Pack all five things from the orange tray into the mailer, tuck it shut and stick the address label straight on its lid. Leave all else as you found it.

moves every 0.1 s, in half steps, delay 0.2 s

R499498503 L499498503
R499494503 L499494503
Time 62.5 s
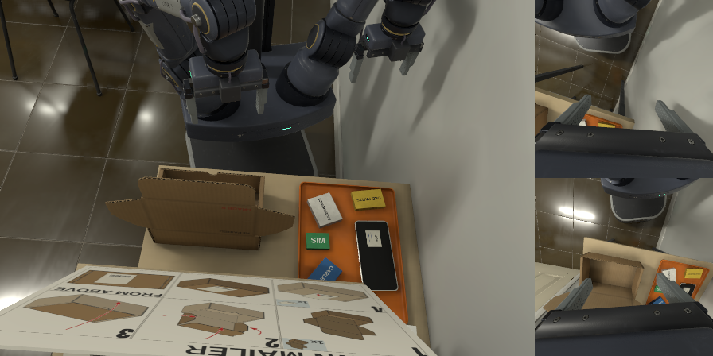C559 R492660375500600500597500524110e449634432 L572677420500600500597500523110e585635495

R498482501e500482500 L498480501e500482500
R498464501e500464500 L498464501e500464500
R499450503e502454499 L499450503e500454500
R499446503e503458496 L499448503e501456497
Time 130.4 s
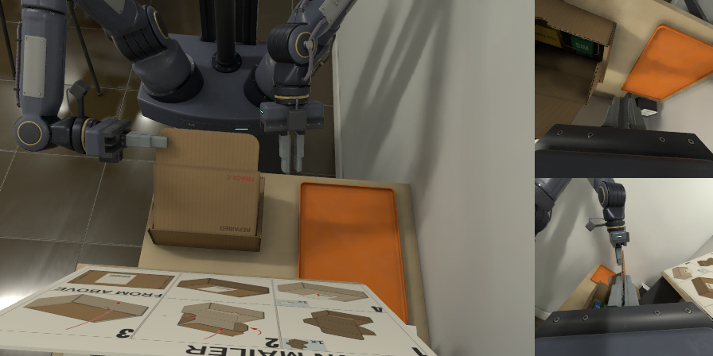C559 R465669365600500495496434425002e413619428 L524680358507576435597509521014e563615458

L483502475514466511500
L469508473515466512500
L469508473517468512500
L469508473516468510500
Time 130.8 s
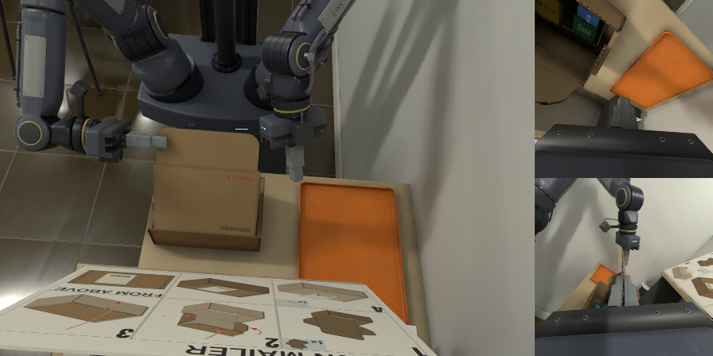C559 R465669365600500495496434425002e413619428 L524679352515584448588512545000e558613449

L467508474515468512500
L465510475515468512500
L467508474514468511500
L464508473514468511500
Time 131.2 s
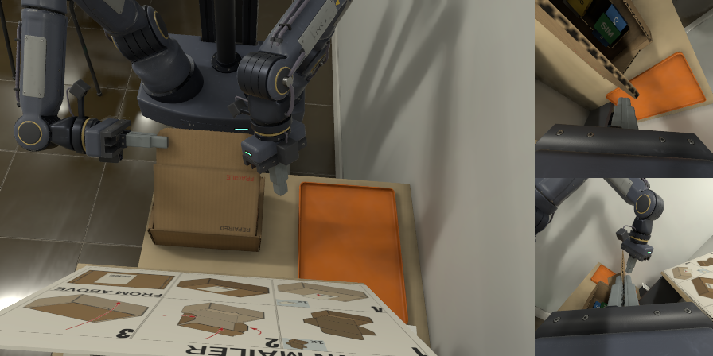C559 R465669365600500495496434425002e413619428 L517682346518591463574513566000e548614436

L462510474515468512500
L459514476515468512500
L454516476517468512500
L445518476517470512500
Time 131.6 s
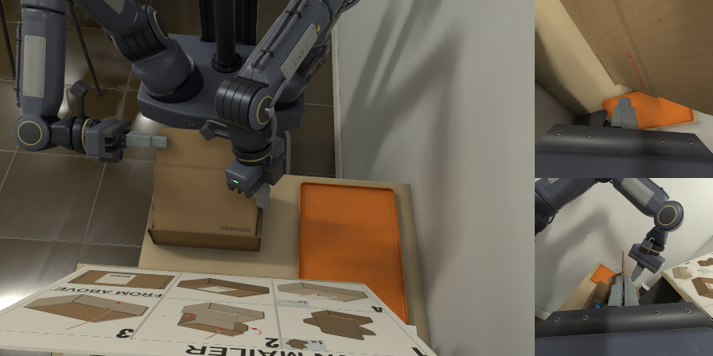C559 R465669365600500495496434425002e413619428 L509684341517596478555509583000e538617423

L437524478515468512500
L426530481515468512500
R502502504498498501500 L411538482515468512500
R501510511489498501500 L404542483514470511500
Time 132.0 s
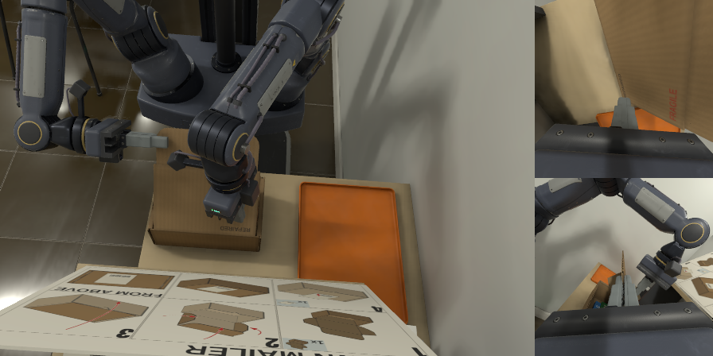C559 R465669365600500495496434425002e413619428 L496689335512599494533502594000e527624410

R502520521480500501500 L402544484514470511500
R501530529474500502500 L414540489512474510500
R503538532468500503500 L431536497509480509500
R502538530463500503500 L462536504
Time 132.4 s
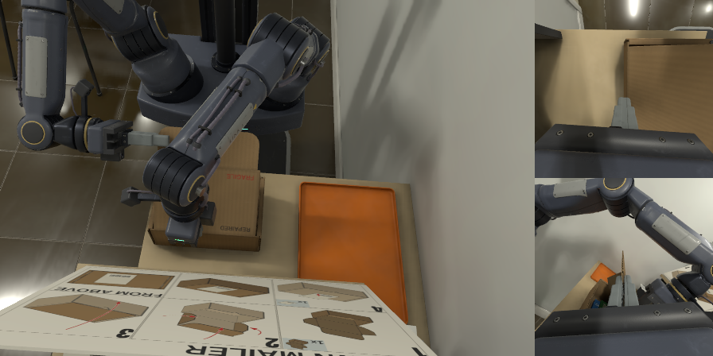C559 R465672368600500495496427432002e413619429 L476698332504600507511492599000e513638397

R502534526463500503500 L487538509
R503530519463500503500 L500524509501500502500
R501526515462500504500
R501522511462500504500
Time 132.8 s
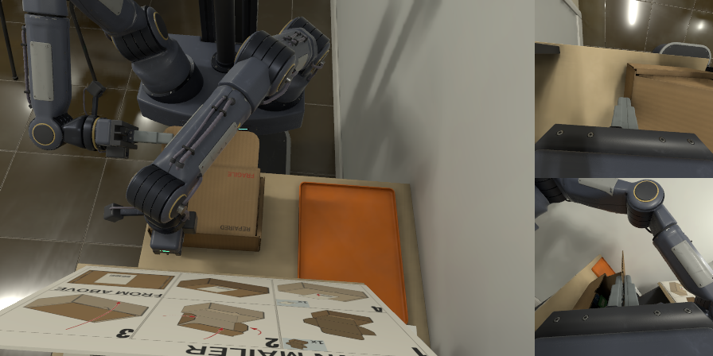C559 R465679373600500495497412453002e411620428 L469705332501599510505490599000e508645394

R502520508463500503500 L501504506
R501518506463500503500
R502516504462500504500
R501514502459500503500
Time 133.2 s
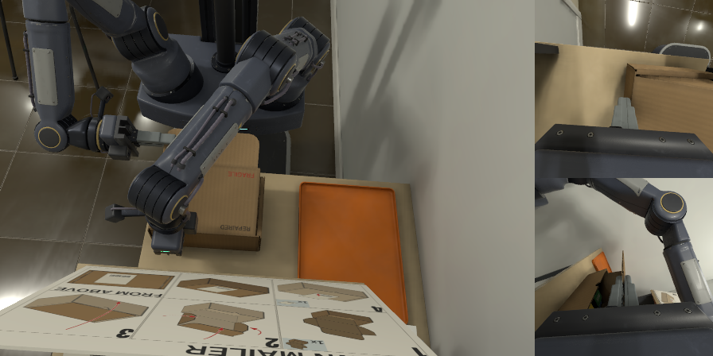C559 R465684376600500495499402478002e411621426 L469705332500599510505490599000e508645394

R502512499461500502500
R501512497461500502500e506508486
R501510497462500504500e506506486
R502508495462500504500e501506488
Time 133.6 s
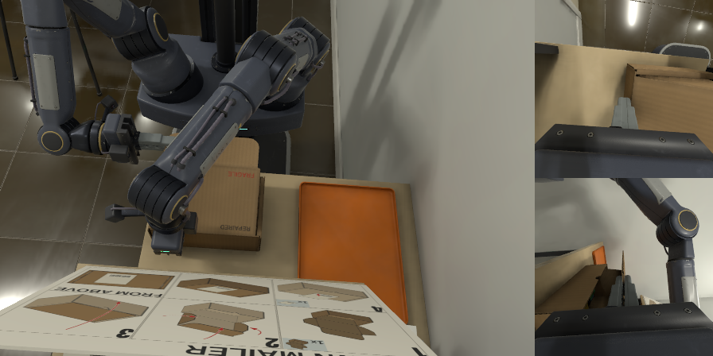C559 R465687376600500495500400506002e410622424 L468706332500599510505490599000e508645394

R501506493461500502500
R501506493461500502500
R502504490461500502500
R501500488462500504500
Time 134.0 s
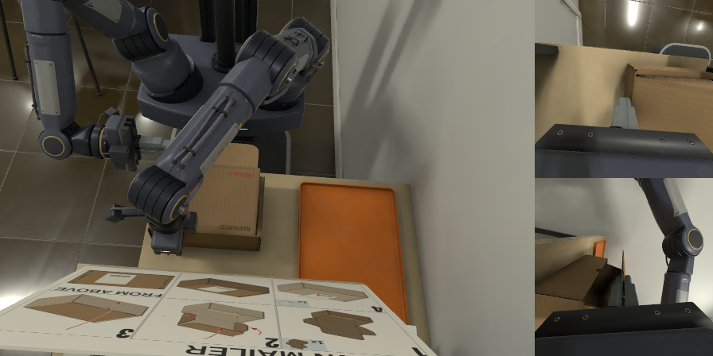C559 R465689375600500495501404529002e410623421 L468706332500599510505490599000e508645394

R500498487462500504500
R501496484462500504500
R501494484463500503500 L503500505500500500500
R502494486470500502500
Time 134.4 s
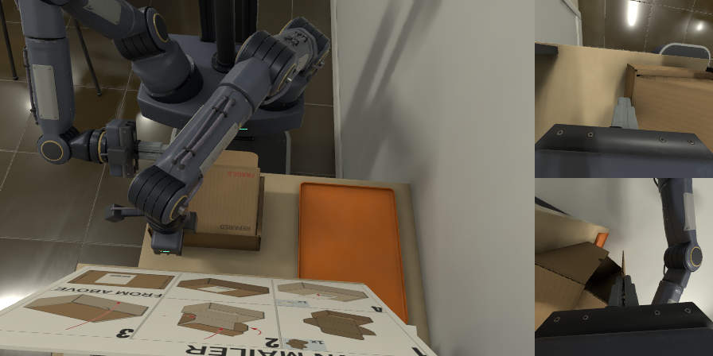C559 R465689372600500495503418557002e409625420 L468706332500599511505489599000e508645394

R501496488476500501500 L502500504
hold
R502498499494502501500
hold
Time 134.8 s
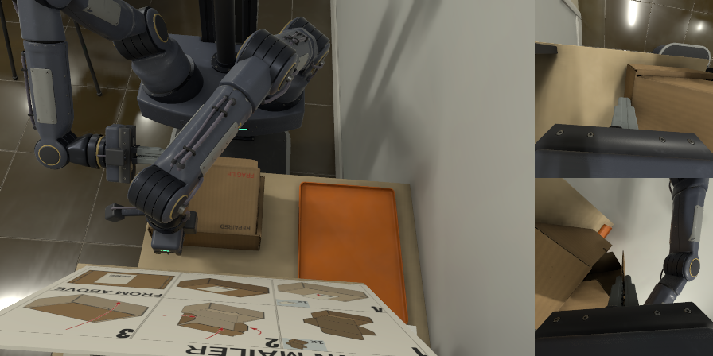C559 R465689369600500495503431572002e409626419 L468706332500599510505490599000e508644394

hold
R501498502
hold
R501498502500500500514
R501498502500500500512
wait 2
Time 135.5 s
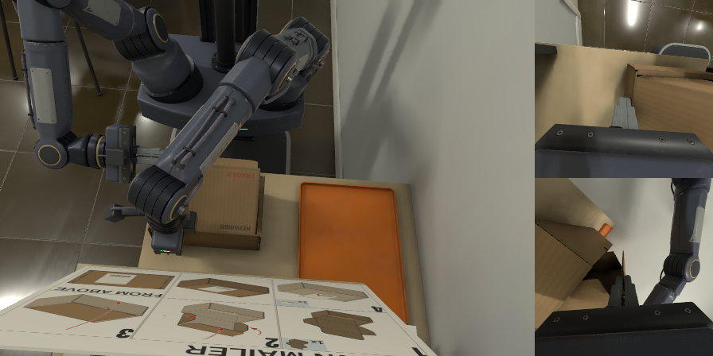C559 R465688369600500495504431572002e409625419 L468706333500599511505489599000e508644394

hold
hold
hold
hold
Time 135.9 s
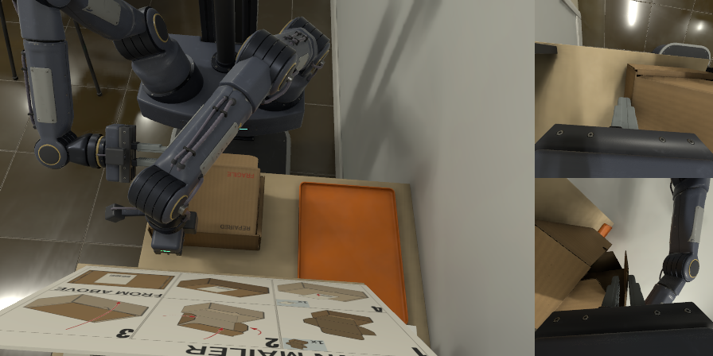C559 R465688369600500495503431573015e409625419 L468706332500599511505489599000e508644394

R501496502504500500500
R501490506513500500500
R501482511522500500540
R500474513530500501540
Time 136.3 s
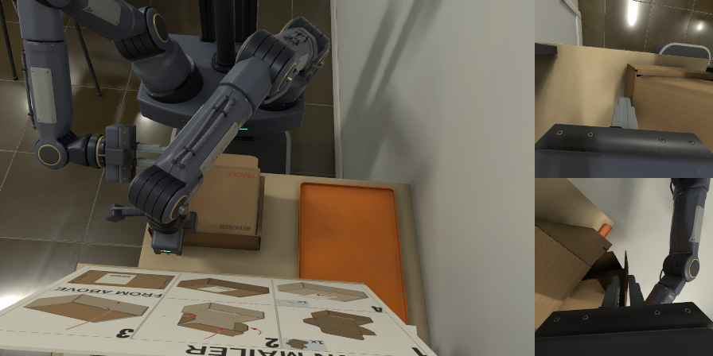C559 R465688369600500495503430572015e409625419 L468706332500599511505489599000e508644394

R497468513536500500540e507482528
R496466513537500497540
R486470512537500497540
R470478511535500498527
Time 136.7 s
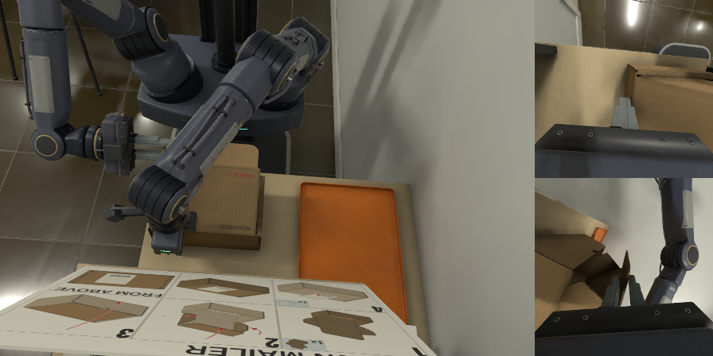C559 R464683371600501495503417556022e410622424 L468706332500599511505489599000e508644394

R462486508530500498500
R465490506524500499500
R476494505541500497500
R491498504574500496500
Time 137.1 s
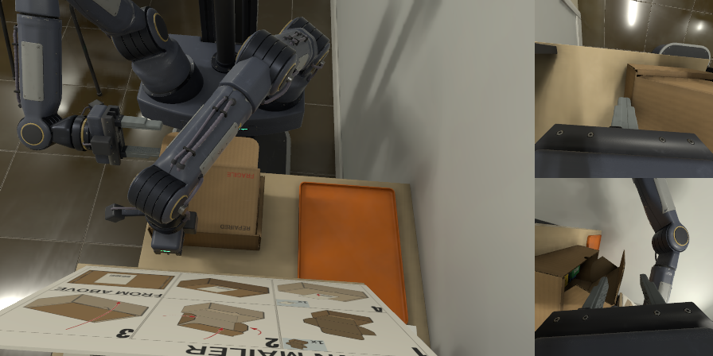C559 R459679373600500495502406533055e408620428 L468706333500599511505489599000e508645394

R501500502601498496500
R503498501609498494500e513500491
R503498501610500496500
R502498504610500496500
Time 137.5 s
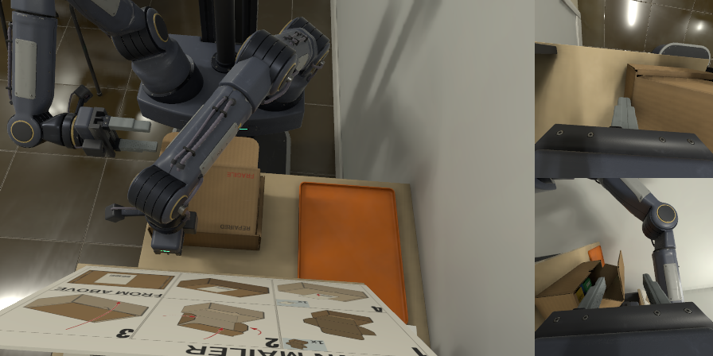C559 R455678373600500495499401484064e408620429 L468706333500599511505489599000e508645394

R502486495592500496500
R504462476559500497500
R511440459537500497500
R520426450530500498500
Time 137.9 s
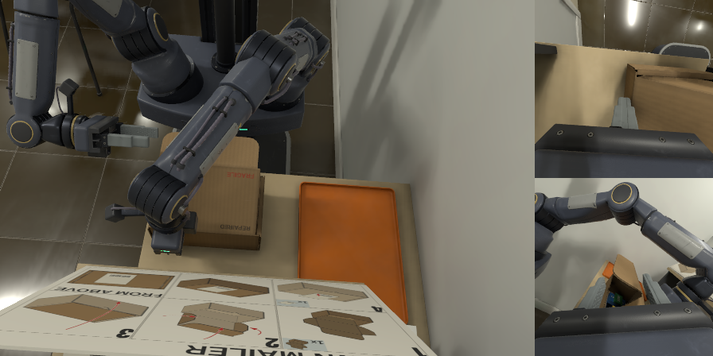C559 R455677373600500495497440420064e410620428 L468706333500599511505489599000e508645394

R546436457526500498500
R578466477513502500500e529492499
R586500497504502500500
R562522512
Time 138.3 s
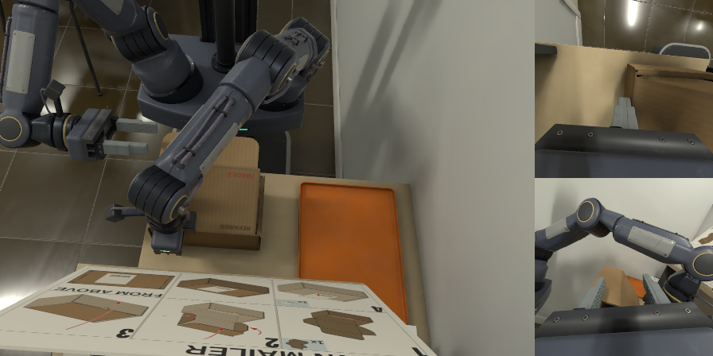C559 R460664363600500496496461408064e412619429 L468706333500599511505489599000e508645394

R531536518
R510546520
R504552516
R500554509
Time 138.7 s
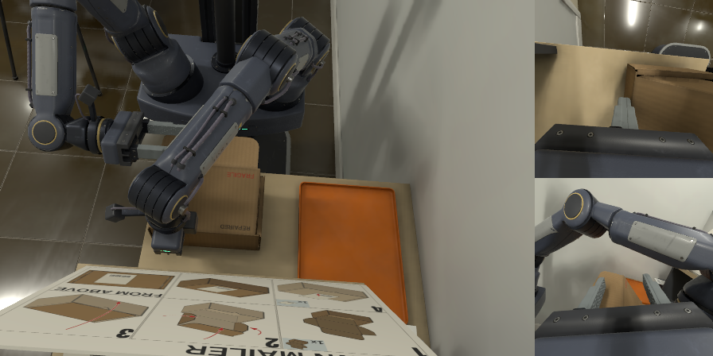C559 R473667364600500495496463407064e416618428 L468706333500599511505489599000e508644394

R502554499503500501500
R501552488507500501500
R500546478513500500500
R499542471520500499500
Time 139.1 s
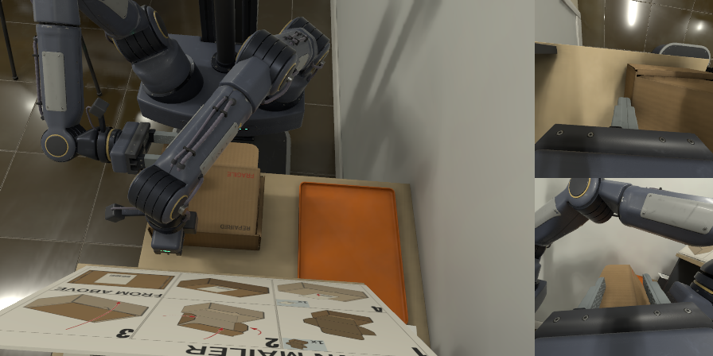C559 R473679365600500495495464407064e417621422 L468706333500599511505489599000e508644394

R500536469520500499500
R500528469515500499500
R501520479
R500516496496500502500
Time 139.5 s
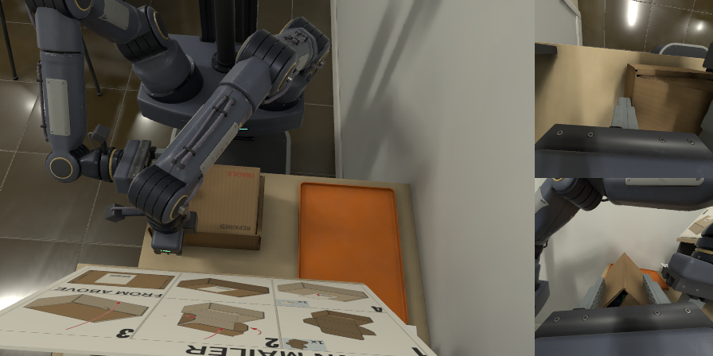C559 R473688360600500495496476403064e418627412 L468706333500599511505489599000e508644394

R501514506492500502500e509506491
R500514509489500501500
R501516511491500500500
R501518511
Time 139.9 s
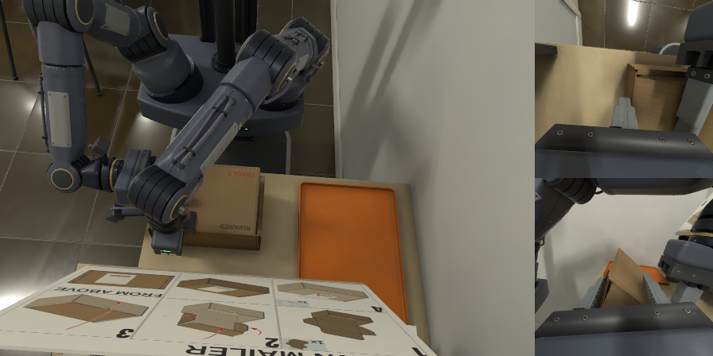C559 R473692358600500496496476403065e419630409 L468706332500599510505490599000e508644394

R502516508498500501500
R501510506
hold
hold
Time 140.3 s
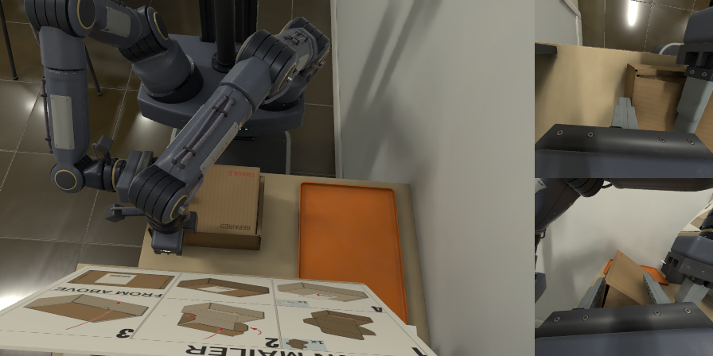C559 R473695359600500496496471404066e420631407 L468706333500599511505489599000e508644394

R502486526503500501515 L501472497
R504472547504500500500 L507444492497500499524
R505476558 L538436490489500501500
R504496552 L571444489482500500500
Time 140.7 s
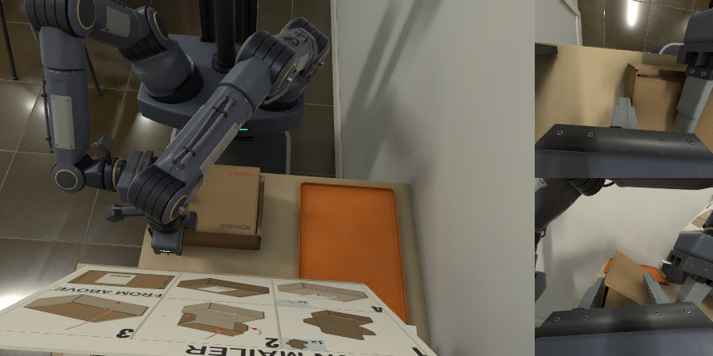C559 R473694361600500495496472404065e419630409 L468704332500599511505489599000e508645394

R504520534 L596458490476500501500
R503538523 L603468491471500501500e587428553
R503542514 L607474491471500501500e585440554
R502536508 L606478489473500500500
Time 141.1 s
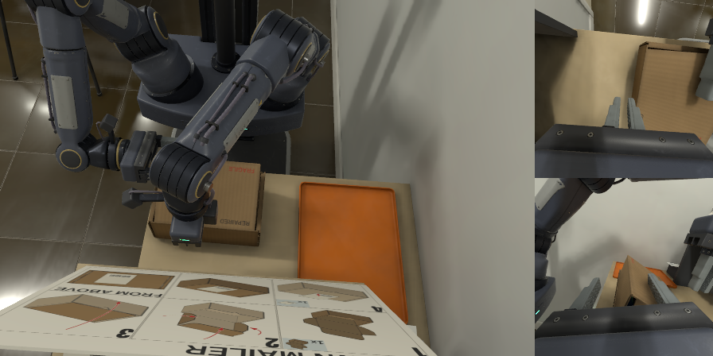C559 R473693371600500495495472404081e418626414 L481693329500600499505501600019e517635400

R500532504 L606480487474500502500
R502528504 L606484485472500503500
R501518502 L610488483471500501500
R499504503 L607490482471500501500
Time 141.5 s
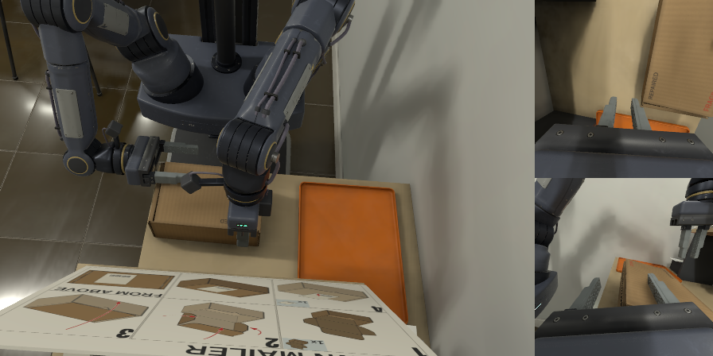C559 R474701373600500495496472404081e418630409 L503688327499598479505521598024e534623411

R494478501501500502500e504486516 L606490480471500501500
R487452500498496505460 L608490479471500501500
R488442499491490513460 L604490479470498499500
R491454496486484521460 L602492476470496499500
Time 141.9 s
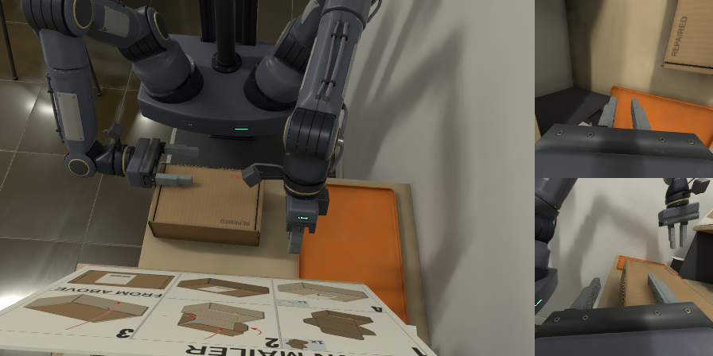C559 R473701373600501495496472404081e418630409 L526686322498591459504541591024e546619422

R492466493482480527500 L593502462468492498500
R494474492482480527461 L580512451466488495500
R494476492482480527500 L569516445465488493500
R494478492481480525500 L563514448465490493500
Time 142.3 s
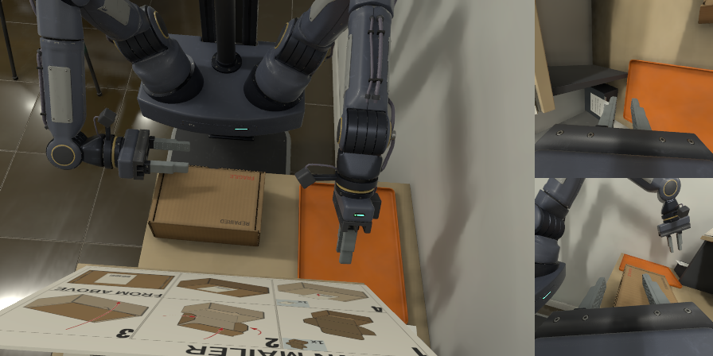C559 R471692372599515505510464407055e419623419 L548685316499580440502560580024e554618427

R492480493481482525500 L558512455463492494500
R492478493480482528500 L554510461463494494500
R494478492480480528500 L546508468462498496500
R494480492482480527500 L541508475463502498500
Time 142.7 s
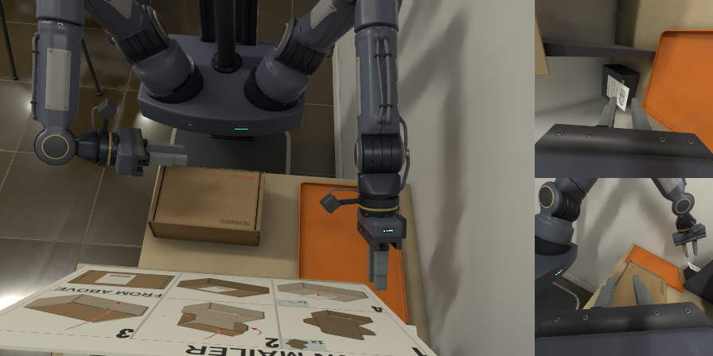C559 R470687370592535516531456416031e420620423 L562689304508562422500579562024e554620422

R494480492482480527500 L534508483464508500500
R494480492481480525500 L521504494465512502500e538524483
R494482492481480525500 L513506504466516504500
R494484492482480527500 L502506513469520505500
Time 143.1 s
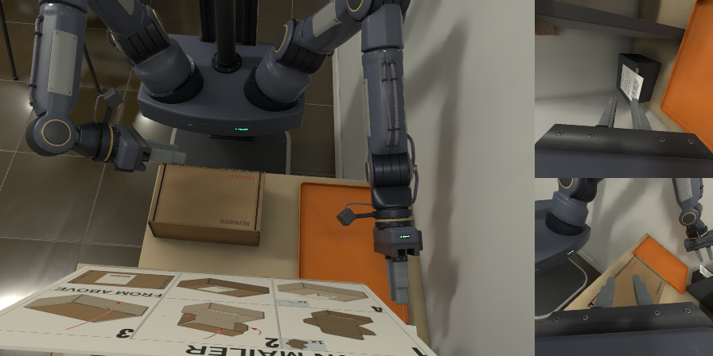C559 R468683367580556522552454428031e423618426 L571691298507539408502592539024e558624417

R496482493480480528500 L497504517476518505500
R498482492480480528500e529496504 L495504516483514506500
R496484491482482527500 L494502510491508504500
R496486491482480527500 L498500505496504502500
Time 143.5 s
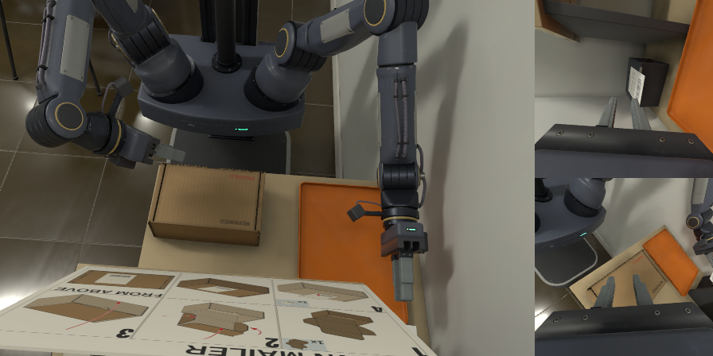C559 R467679365564573524571457444031e427617427 L573692300495518402502598518024e566629415

R496486493481480525500
R498486492481480525500
R499486489480480528500 L498496501
R499486489480480528500
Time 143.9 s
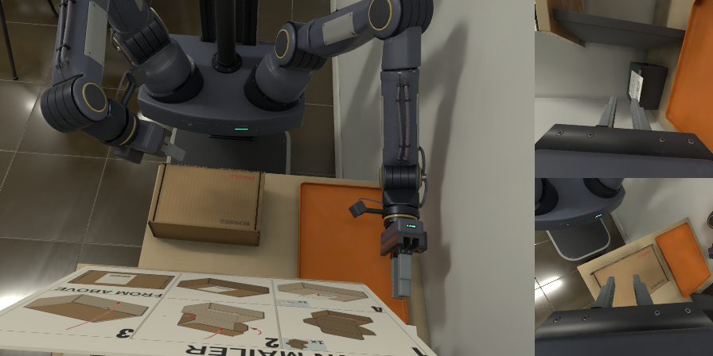C559 R466676363544587521585466460031e432617428 L572693301490514401501599514024e568630415

R497484490482482527500
R496484491481482525500
R497484490482480527500
R499484489482482527500
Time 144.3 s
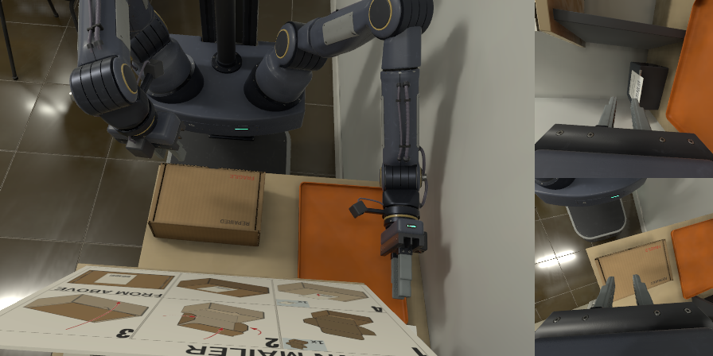C559 R466673360523596514595480477031e437616430 L572693301490514401501599514024e568630415

R500486491484484521500
R497488495488488515500
hold
R498498501499498503500
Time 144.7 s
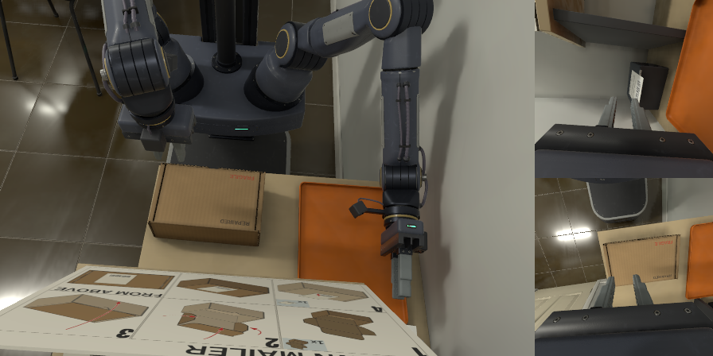C559 R466670358504600503600497492031e442616432 L572693301490514401501599514024e568630415

hold
hold
hold
hold
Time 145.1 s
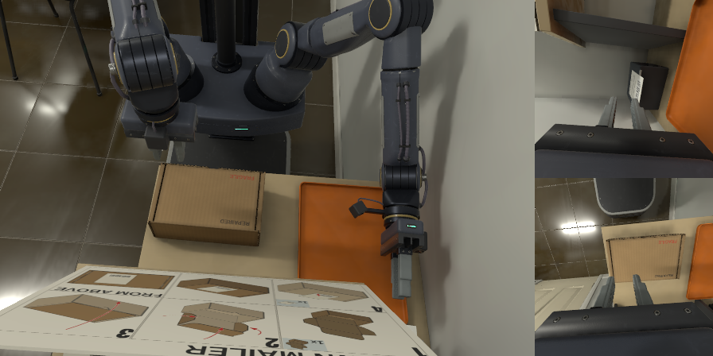C559 R466669357500600500600500495031e443616432 L572693301490514401501599514024e568630415

hold
L496496502
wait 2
L498498501
hold
L498508496
L497524486
L497536477499498498500
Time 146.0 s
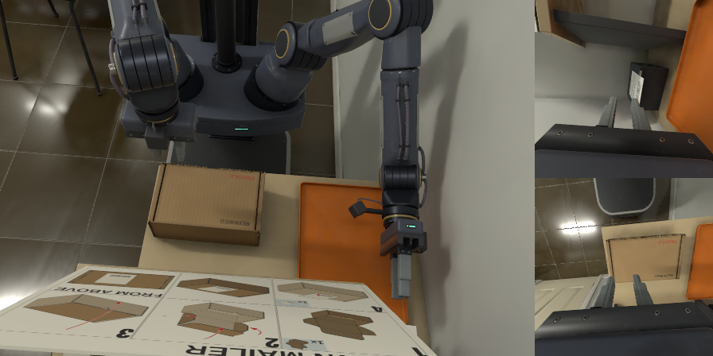C559 R466669357500600500600500495031e443616432 L572693301490514401501599514024e567630415

L497540472
L497532472
L497520472
L495508473
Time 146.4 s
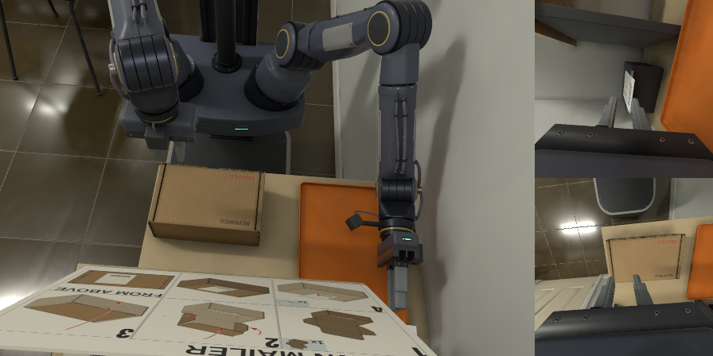C559 R466669357500600500600500495031e443616432 L572700296491514401501599514024e568635408

L495504473
L496500479
hold
hold
